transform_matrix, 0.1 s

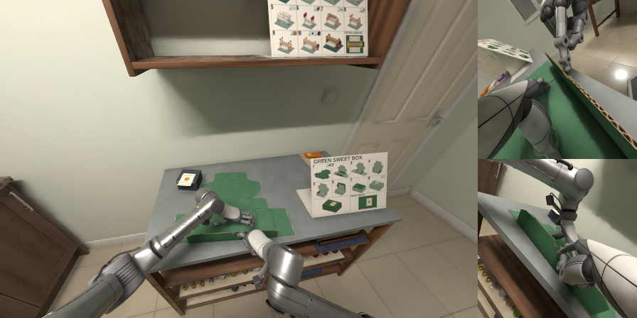R 437 -57 54, 16 9 -98, 88 45 18, 0, tips 27 86 101, 31 119 131, 5 43 71, -11 41 63. L 567 13 -6, 1 0 -100, 0 100 0, 104, tips 6 40 114, 25 -143 111, 5 -144 112, -12 -143 108. Base. Camera 138 -3 716, 81 -2 -59, -3 -100 0
right matrix: -0.457 0.875 0.157 0.437 0.889 0.448 0.091 -0.057 0.010 0.181 -0.983 0.054; gripper: 0.000; thumb: 0.027 0.086 0.101; index: 0.031 0.119 0.131; middle: 0.005 0.043 0.071; ring: -0.011 0.041 0.063
left matrix: -1.000 0.002 0.010 0.567 0.002 1.000 0.003 0.013 -0.010 0.003 -1.000 -0.006; gripper: 0.104; thumb: 0.006 0.040 0.114; index: 0.025 -0.143 0.111; middle: 0.005 -0.144 0.112; ring: -0.012 -0.143 0.108
base: 0.000 0.000 0.000

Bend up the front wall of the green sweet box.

right matrix: -0.449 0.885 0.123 0.460 0.893 0.444 0.071 -0.056 0.008 0.142 -0.990 0.053; thumb: 0.028 0.086 0.102; index: 0.029 0.126 0.128; middle: 0.006 0.043 0.070
left matrix: -1.000 0.004 -0.003 0.566 0.004 1.000 -0.002 0.015 0.003 -0.002 -1.000 -0.016; thumb: 0.006 0.039 0.115; index: 0.025 -0.142 0.112; middle: 0.007 -0.138 0.116; ring: -0.011 -0.144 0.108
